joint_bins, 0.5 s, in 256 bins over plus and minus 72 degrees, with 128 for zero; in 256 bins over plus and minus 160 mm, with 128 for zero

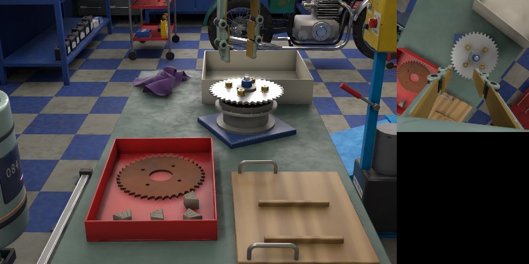R joints -14 26 112 1 42 78, 685 161 237, 1 1 -100, 90 43 1, 60. Torso joints 158. Camera 635 -1069 561, -4 91 -41, 100 4 -1

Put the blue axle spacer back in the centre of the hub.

133 123 132 128 129 123 87 128
